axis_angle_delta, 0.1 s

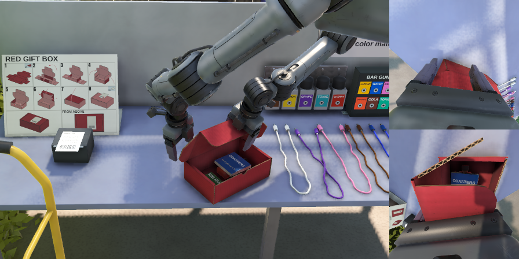R 307 -21 138, 30 -10 -95, -92 22 -31, 79. L 451 92 113, 2 -24 -97, -12 -97 23, 78. Base. Camera -160 1140 997, 39 -73 -56, -87 -49 2

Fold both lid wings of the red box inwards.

right position: -0.1 0.0 0.0; rotation: 0.37 0.93 0.05 0.7; gripper: 7.8
left position: -0.1 0.0 0.0
base: 0.0 0.0 0.0
